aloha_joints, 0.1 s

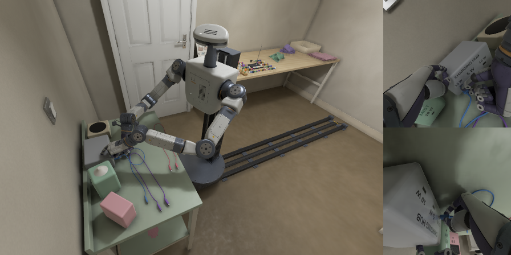R joints 34 26 -37 93 -135 61 16, 661 -92 798, 87 47 -17, -27 16 -95, 0, tips 10 42 123, 16 58 126, 6 45 63, -10 43 56, -22 42 51. L joints 57 11 -56 77 35 -56 21, 677 -57 843, 20 -14 -97, -81 53 -24, 0, tips 33 -78 94, 29 -115 119, 5 -40 63, -10 -37 59, -22 -37 54. Torso joints 610. Base. Camera 836 627 1598, -55 -51 -66, -71 70 5
[0.991, 0.190, -0.980, 1.352, 0.611, -0.983, 0.368, 0.00, 0.033, -0.078, 0.094, 0.029, -0.115, 0.119, 0.005, -0.040, 0.063, -0.010, -0.037, 0.059, -0.022, -0.037, 0.054, 0.595, 0.448, -0.652, 1.626, -2.358, 1.061, 0.287, 0.00, 0.010, 0.042, 0.123, 0.016, 0.058, 0.126, 0.006, 0.045, 0.063, -0.010, 0.043, 0.056, -0.022, 0.042, 0.051, 0.610, 0.000, 0.000, 0.000]

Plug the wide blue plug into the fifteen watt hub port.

[0.997, 0.177, -0.998, 1.308, 0.642, -1.009, 0.338, 0.00, 0.033, -0.078, 0.094, 0.027, -0.079, 0.126, 0.005, -0.040, 0.063, -0.010, -0.038, 0.059, -0.022, -0.037, 0.054, 0.613, 0.438, -0.650, 1.590, -2.357, 1.049, 0.272, 0.00, 0.020, 0.072, 0.107, 0.023, 0.023, 0.107, 0.006, 0.044, 0.063, -0.010, 0.043, 0.056, -0.021, 0.042, 0.051, 0.610, 0.000, 0.000, 0.000]
